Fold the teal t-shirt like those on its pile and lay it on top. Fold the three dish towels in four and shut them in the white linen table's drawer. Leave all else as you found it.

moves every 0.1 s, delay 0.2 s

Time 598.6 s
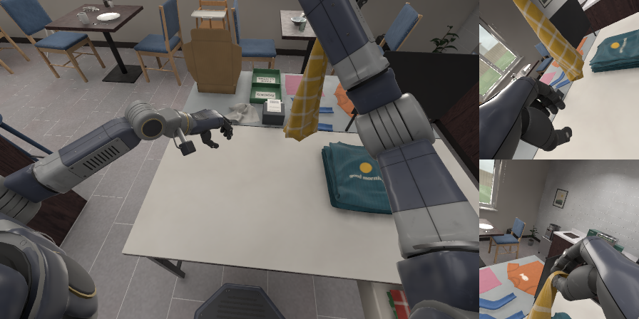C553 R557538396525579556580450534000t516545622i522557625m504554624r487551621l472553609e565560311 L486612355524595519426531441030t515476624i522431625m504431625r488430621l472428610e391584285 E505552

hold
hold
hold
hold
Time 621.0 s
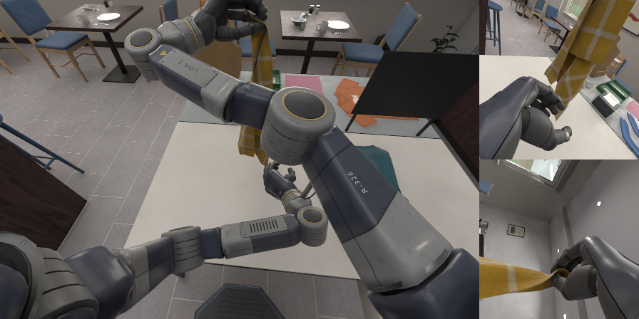C553 R510540372600508498505458591000t516546621i522557625m504554624r487551621l472553609e521552304 L535633344538547580591500458028t515475624i521432625m504432625r488431621l472429610e467624279 E505552

hold
hold
hold
hold
hold
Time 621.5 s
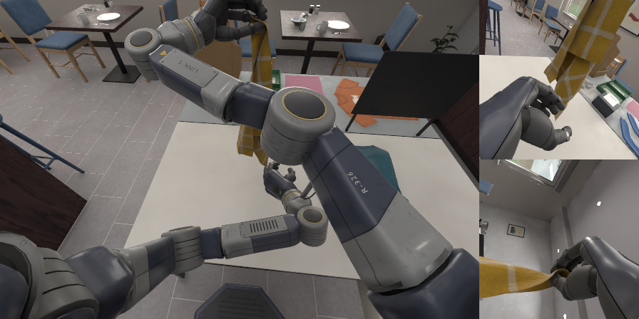C553 R510540372600508498505458591000t516546621i522557625m504554624r487551621l472553609e521552304 L535633344538547580591500458028t515475624i521432625m504432625r488431621l472429610e467624279 E505552

hold
L497500499501499500500
L493500499501497500500
L488500500500496500500
L485499502501494500500
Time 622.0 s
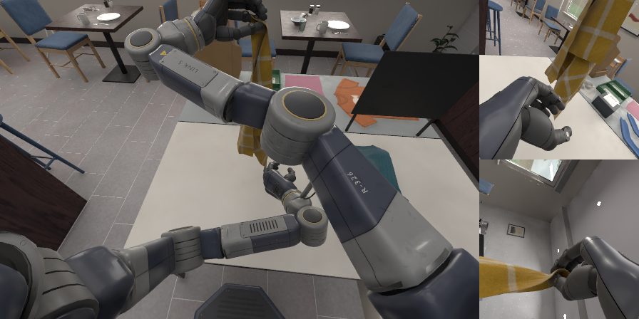C553 R510540372600508498505458591000t516546621i522557625m504554624r487551621l472553609e521552304 L535633344537547580591500458028t515475624i521432625m504432625r488431621l472429610e467624279 E505552

L485499503501494500500
L486500503501494500500
L486500503501494500500
L486500503501493500500
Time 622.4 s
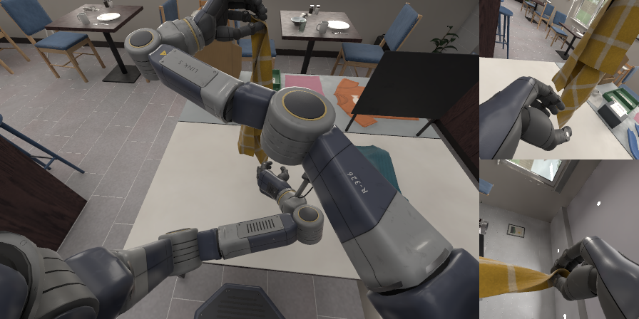C553 R510540372600508498505458591000t516546621i522557625m504554624r487551621l472553609e521552304 L529633345531546583594500465028t515475624i521432625m504432625r488431621l472429610e465625278 E505552

L486500504501493499500
L486500504501494499500
L487501505501494500500e498498504
L487500505501493500500e500497506
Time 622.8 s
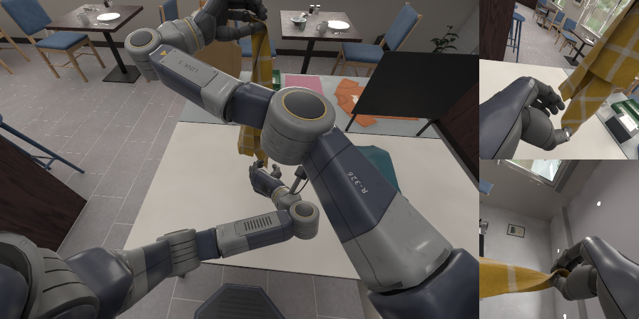C553 R510540372600508498505458591000t516546621i522557625m504554624r487551621l472553609e521552304 L523634347524545586596500474028t515475624i521432625m504432625r488431621l472429610e465625277 E505552

L488500506501492500500
L489500507501492500500e505499501
L489500509501492500500e507499499
L490500509501493500500t500501500m500499500r500499500e506498501
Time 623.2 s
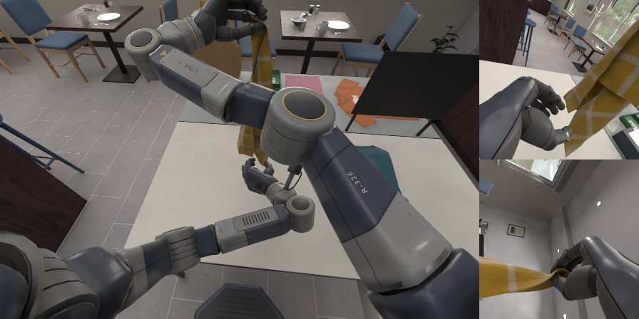C553 R510540372600508498505458591000t516546621i522557625m504554624r487551621l472553609e521552304 L516634350514543589599500485028t515475624i521432625m504432625r488431621l472429610e464625279 E505552

L492500508501494500500
L494500505500495500500
L497500502
hold
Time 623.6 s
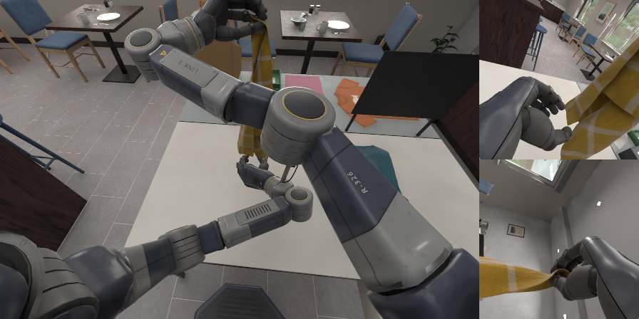C553 R510540372600508498505458591000t516546621i522557625m504554624r487551621l472553609e521552304 L511634354504542591600500496029t515475624i521432625m504431625r488431621l472429610e467624279 E505552

hold
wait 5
L501499500
L501500502500499500500
L501500504
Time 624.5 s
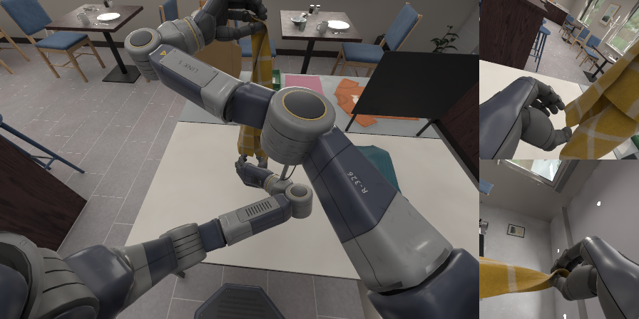C553 R510540372600508498505458591000t516546621i522557625m504554624r487551621l472553609e521552304 L510634355502542591600500498029t515476624i521432625m504431625r488430621l472429610e467624279 E505552

L501499506500498500500i500499500l500499500
L501499506
L501499506501498500500
L501500506500498500500
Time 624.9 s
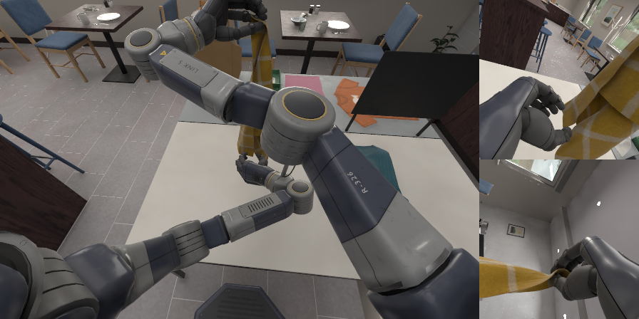C553 R510540372600508498505458591000t516546621i522557625m504554624r487551621l472553609e521552304 L510634358500543590600500500030t515476624i521431625m504431625r488430621l472428610e469622281 E505552

L501500506500498500500
L501499506500498500500
L501499506500498500500
L501499506500498500500
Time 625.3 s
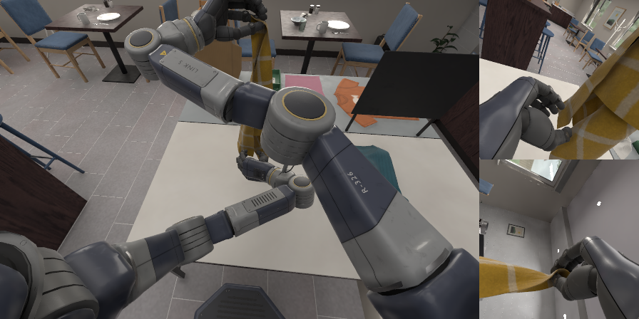C553 R510540372600508498505458591000t516546621i522557625m504554624r487551621l472553609e521552304 L510635361497542591600500503030t515476624i521431625m504431625r488430621l472428610e471620283 E505552

L501499506t500501500m500499500r500499500
L501500504500499500500
L501500503
hold
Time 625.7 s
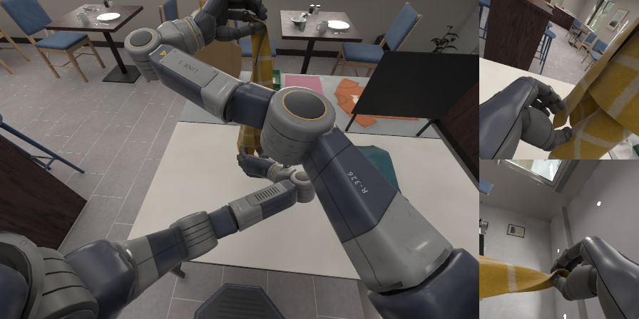C553 R510540372600508498505458591000t516546621i522557625m504554624r487551621l472553609e521552304 L511635364495542590600500506031t515476624i521431625m504430625r488430621l472428610e474618284 E505552

hold
hold
hold
hold
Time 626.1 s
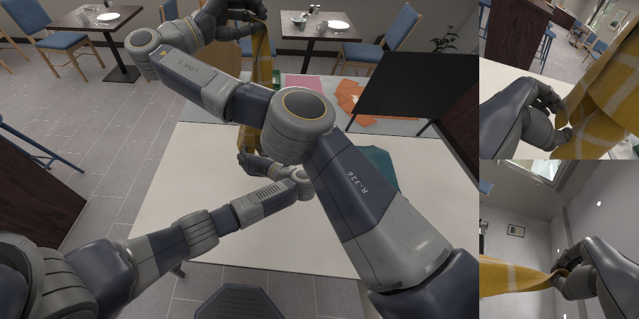C553 R510540372600508498505458591000t516546621i522557625m504554624r487551621l472553609e521552304 L511635365494542590600500506031t515476624i521431625m504430625r488429621l472428610e474618285 E505552

L499499499
hold
hold
hold
hold
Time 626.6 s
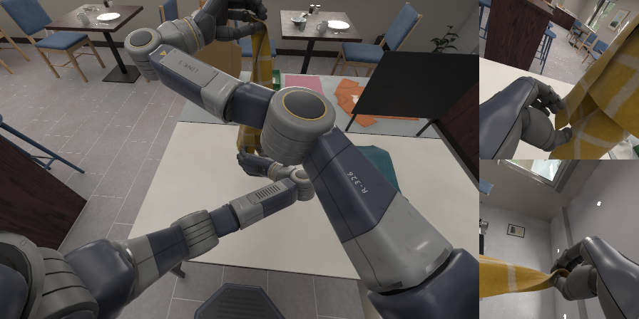C553 R510540372600508498505458591000t516546621i522557625m504554624r487551621l472553609e521552304 L511635365494542590600500506031t515476624i521431625m504430625r488429621l472428610e474618285 E505552

hold
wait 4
L500500500500499500500i500499500r500499500l500499500
L500500501500498500500t500502500i500497500m500498500r500498500l500497500
L501499502500497500500
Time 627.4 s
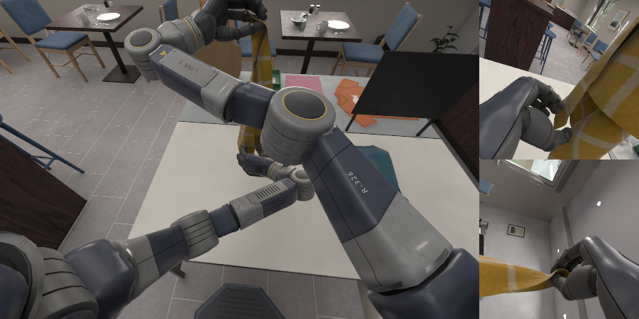C553 R510540372600508498505458591000t516546621i522557625m504554624r487551621l472553609e521552304 L511635365494542590600500506031t515476624i521431625m504430625r488429621l472428610e474618285 E505552

L501498503500496500500t500503500i500497500m500497500r500497500l500497500
L500499504500496500500
L499500504500496500500t500503500i500497500m500497500r500497500l500497500
L499499503501496500500
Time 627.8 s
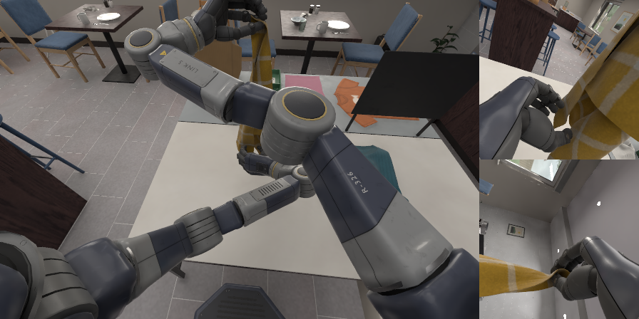C553 R510540372600508498505458591000t516546621i522557625m504554624r487551621l472553609e521552304 L511635366490543590599500511036t515478624i521428625m504428625r488427621l472425610e477616286 E505552

L499499501500497500500t501500500i501500500m500501500r500501500l501500500
L498499501500498500500t500499500i500501500m500501500
L496499501t500498500i500503500m500503500r500503500l500503500
L495499501t500492498i500504499m500502499r500506500l500506500
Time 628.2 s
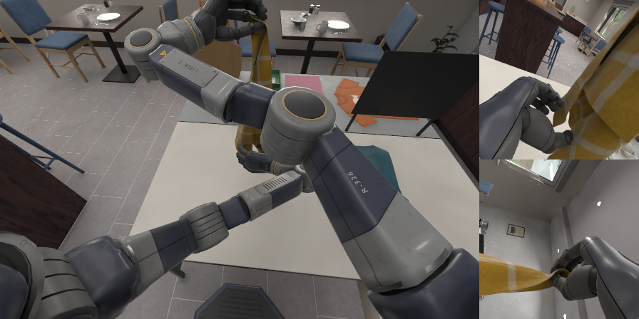C553 R510540372600508498505458591000t516546621i522557625m504554624r487551621l472553609e521552304 L510635368485542589599500516040t515481624i521425625m504425626r488425621l472423610e480613288 E505552

L494500501t501484497i500507499m500504499
L494500500t502478495i500510498m500505499r500504500l500504500
L493499500i500509498m500505499r500502500l500503500
L494498500t501491498i500506499m500505499r500504500l500504500
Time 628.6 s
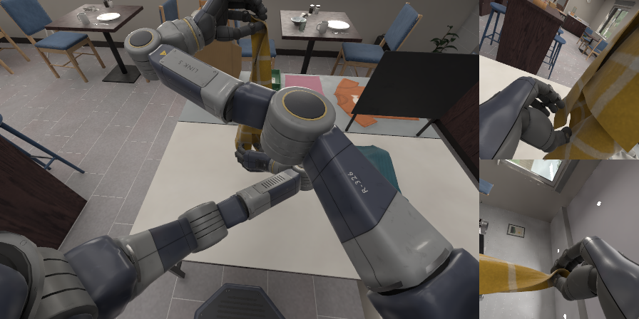C553 R510540372600508498505458591000t516546621i522557625m504554624r487551621l472553609e521552304 L508635369484542589599500517028t515473623i521430625m504429625r488431621l472428610e479613288 E505552

L496499500t500501501i500502500r500505500l500505500
L498500499t499506502i500499501m500502500r500505500l500505500
Lt499507503i500498501m500501501r500504500
Lt499507502i500498501l500503500
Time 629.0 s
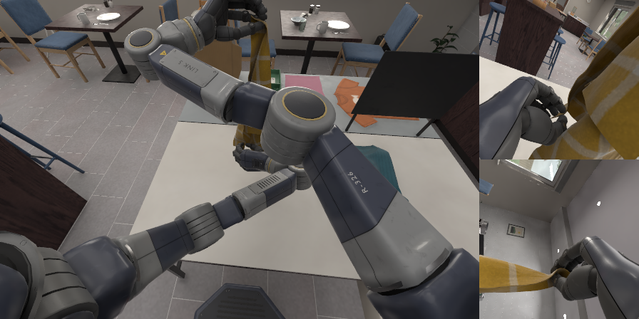C553 R510540372600508498505458591000t516546621i522557625m504554624r487551621l472553609e521552304 L506635369485542589599500517006t517457620i521439623m504435624r488435621l472433610e477615288 E505552

Lt499505502i500498501
Lt499512502i500493501m500495501r500491500l500492500
Lr500491500l501492500
Ll500492500
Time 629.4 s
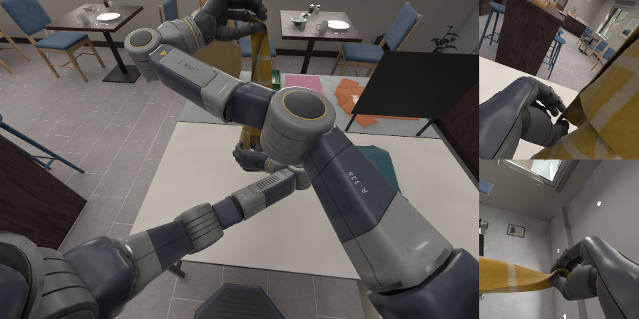C553 R510540372600508498505458591000t516546621i522557625m504554624r487551621l472553609e521552304 L505635369484542589599500517015t515465623i521436625m504436625r488439621l472437610e477615288 E505552

Lm500498500
hold
hold
hold
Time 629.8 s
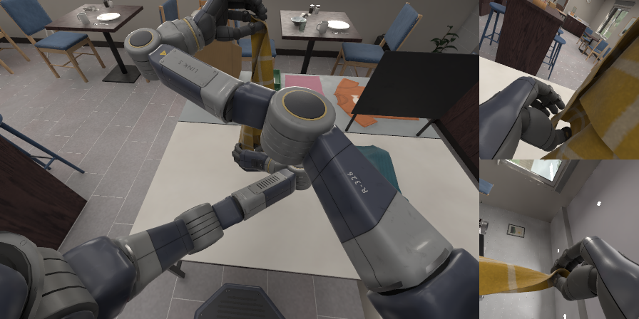C553 R510540372600508498505458591000t516546621i522557625m504554624r487551621l472553609e521552304 L505635369484542589599500517030t515475624i521430625m504431625r488430621l473428610e477615288 E505552

hold
hold
hold
hold
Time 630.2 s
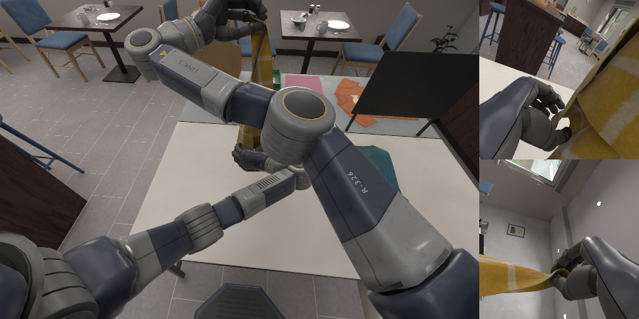C553 R510540372600508498505458591000t516546621i522557625m504554624r487551621l472553609e521552304 L505635369484542589599500517031t515476624i521430625m504430625r488430621l472428610e477615288 E505552

hold
hold
hold
hold
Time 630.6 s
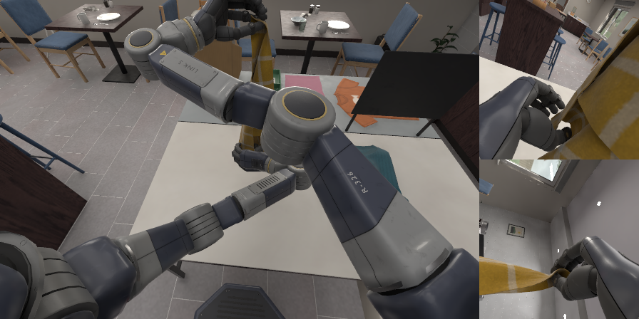C553 R510540372600508498505458591000t516546621i522557625m504554624r487551621l472553609e521552304 L505635369484542589599500517031t515476624i521430625m504430625r488430621l472428610e477615288 E505552

hold
hold
hold
hold
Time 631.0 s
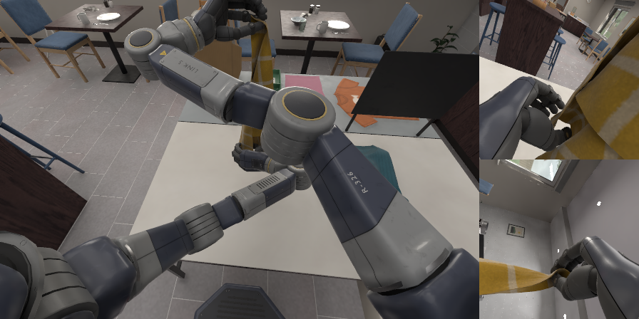C553 R510540372600508498505458591000t516546621i522557625m504554624r487551621l472553609e521552304 L505635369484542589599500517031t515476624i521430625m504430625r488430621l472428610e477615288 E505552

hold
hold
hold
hold
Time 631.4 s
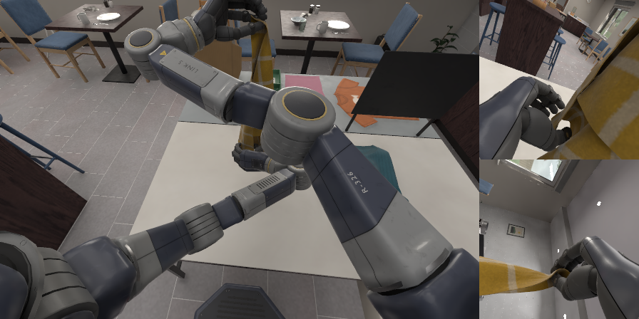C553 R510540372600508498505458591000t516546621i522557625m504554624r487551621l472553609e521552304 L505635369484542589599500517031t515476624i521430625m504430625r488430621l472428610e477615288 E505552

hold
hold
hold
L501499498
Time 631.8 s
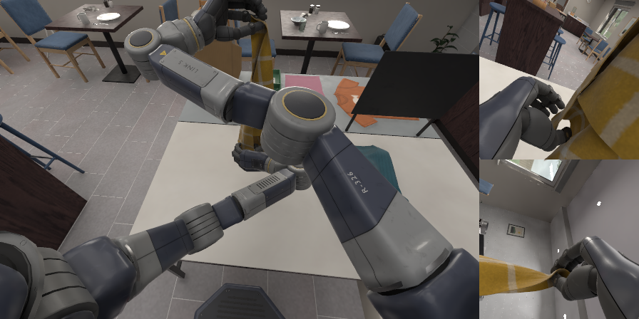C553 R510540372600508498505458591000t516546621i522557625m504554624r487551621l472553609e521552304 L505635369484542589599500517031t515476624i521430625m504430625r488430621l472428610e477615288 E505552

L502499496
L503499495
L504500494
L504500494
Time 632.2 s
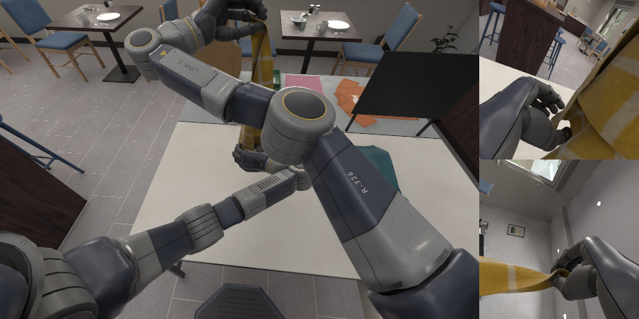C553 R510540372600508498505458591000t516546621i522557625m504554624r487551621l472553609e521552304 L506635368484542589599500517031t515476624i521430625m504430625r488430621l472428610e477615287 E505552

L504500494
L503499495
L502499496
hold
